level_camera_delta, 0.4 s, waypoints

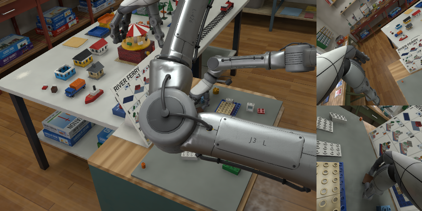R 134 930 1182, 0 100 0, -91 0 -41, 13, tips 16 30 122, 18 71 123, 7 47 71, -11 45 63. L -66 359 765, 0 100 0, 91 0 -42, 104, tips 9 10 133, 25 -112 135, 6 -113 135, -11 -113 131. Base. Camera 957, -4 60 80, 100 6 0

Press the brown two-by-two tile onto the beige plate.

R535466501498529498487t501507498i501494498m500501498r500500499 L500500500 B500500500
